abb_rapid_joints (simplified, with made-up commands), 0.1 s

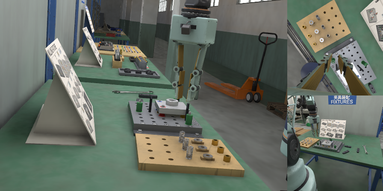R joints -23 37 111 -2 33 -27, 685 266 138, 0 -2 -100, 78 -63 1, 29. Torso joints 161. Camera 944 1317 351, -12 -97 -22, -99 10 10
MoveAbsJ [-22.6,36.6,111.5,-2.0,32.6,-26.7], v10, fine, tool0;
g_MoveTo 29.1;
Set_torso [160.7];

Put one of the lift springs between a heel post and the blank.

MoveAbsJ [-25.8,38.2,108.2,0.1,33.7,-23.1], v400, fine, tool0;
